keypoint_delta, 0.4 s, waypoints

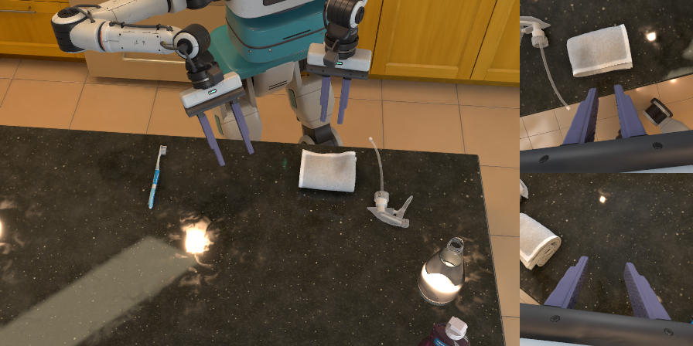R -59 1138 922, 32 82 -47, -92 14 -37, 57. L 157 1116 1011, -3 98 -20, -98 1 19, 26. Camera 2158, 0 80 61, 100 0 0

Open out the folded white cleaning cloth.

R464500520520488510537477477 L477521482501498487502498493
